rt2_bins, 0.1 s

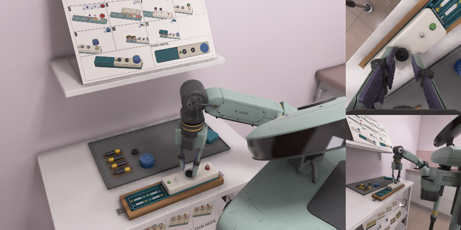R 491 -97 945, 1 0 -100, 89 45 1, 28. Base. Camera 38 475 1611, 56 -62 -55, -73 -68 1

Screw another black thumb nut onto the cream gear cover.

0 136 129 129 127 124 158 195 128 128 128
